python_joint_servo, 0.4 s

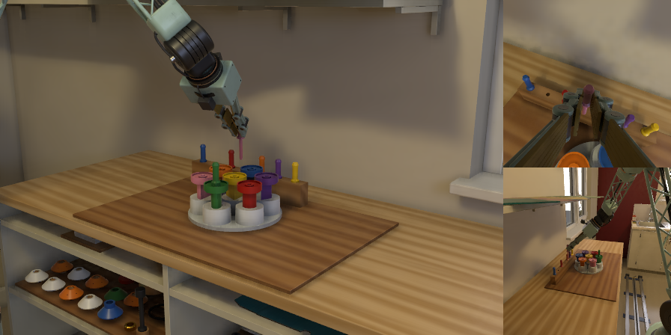R joints 53 24 116 70 45 -123, 647 -452 1084, 70 18 -69, 26 -97 1, 13. Torso joints 43. Base. Camera -573 -1493 1423, 75 61 -27, 63 -78 0
arm.servo_j([0.931, 0.411, 2.029, 1.227, 0.788, -2.150])
arm.gripper.move(0.013)
torso.move(0.043)
base.move(0.000, 0.000, 0.000)

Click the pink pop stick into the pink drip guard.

arm.servo_j([1.067, 0.342, 2.076, 1.129, 0.886, -2.162])
arm.gripper.move(0.000)
